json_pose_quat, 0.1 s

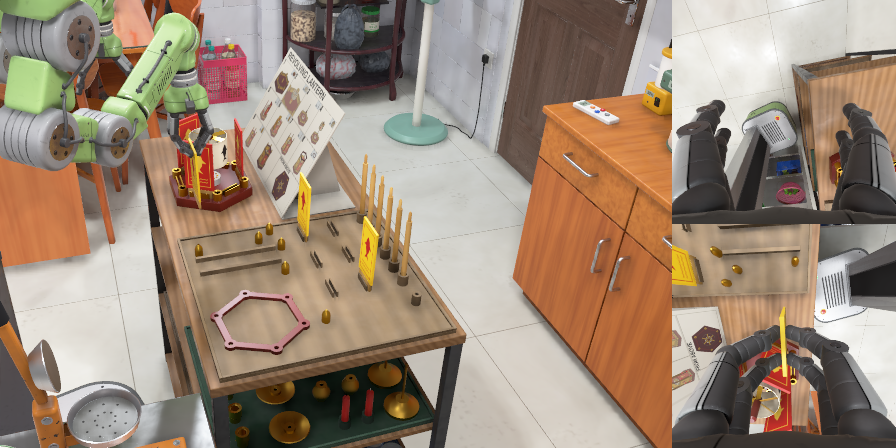R 388 -13 207, 2 -10 -99, -96 27 -4, 0, tips 19 -9 147, 18 7 147, -18 8 147, -18 -8 147. L 373 468 169, 0 0 -100, 89 -46 0, 126, tips 18 74 147, 18 -74 147, -18 -74 147, -18 74 147. Base. Camera -231 -1422 1028, 49 67 -56, 82 -56 4
{"right": {"position": [0.388, -0.013, 0.207], "rotation": [0.025, 0.604, -0.795, 0.046], "gripper": 0.000, "thumb": [0.019, -0.009, 0.147], "index": [0.018, 0.007, 0.147], "middle": [-0.018, 0.008, 0.147], "ring": [-0.018, -0.008, 0.147]}, "left": {"position": [0.373, 0.468, 0.169], "rotation": [0.001, 0.854, 0.520, -0.002], "gripper": 0.126, "thumb": [0.018, 0.074, 0.147], "index": [0.018, -0.074, 0.147], "middle": [-0.018, -0.074, 0.147], "ring": [-0.018, 0.074, 0.147]}, "base": [0.000, 0.000, 0.000]}

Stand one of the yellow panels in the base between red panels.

{"right": {"position": [0.380, 0.040, 0.209], "rotation": [0.038, 0.611, -0.790, 0.044], "thumb": [0.019, 0.000, 0.143], "index": [0.018, -0.007, 0.140], "middle": [-0.018, -0.004, 0.141], "ring": [-0.018, 0.007, 0.140]}}
